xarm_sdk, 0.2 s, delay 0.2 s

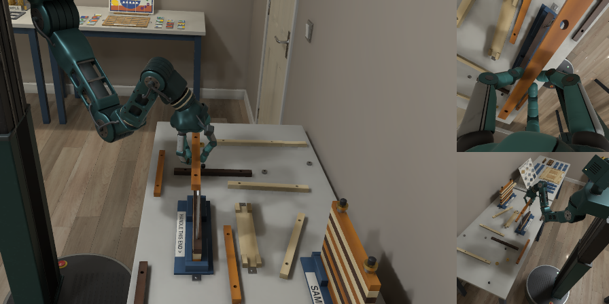R 451 -310 274, 6 0 -100, -100 5 -6, 21, tips 0 -26 153, 13 8 149, -13 7 149. Base. Camera 391 -1295 864, 13 86 -50, 99 -12 6
arm.set_servo_cartesian([451.1, -310.2, 273.6, -176.4, 0.5, -93.1])
arm.set_gripper_position(118)
arm.move_thumb(0.0, -25.8, 152.7)
arm.move_index(13.0, 7.5, 148.9)
arm.move_middle(-13.0, 7.5, 148.9)
base.move(0.0, 0.0, 0.0)

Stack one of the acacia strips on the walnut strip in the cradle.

arm.set_servo_cartesian([459.6, -309.6, 268.4, -174.9, 1.4, -93.1])
arm.set_gripper_position(34)
arm.move_thumb(0.0, -7.3, 145.2)
arm.move_index(2.8, 1.8, 143.4)
arm.move_middle(-2.8, 1.3, 143.3)
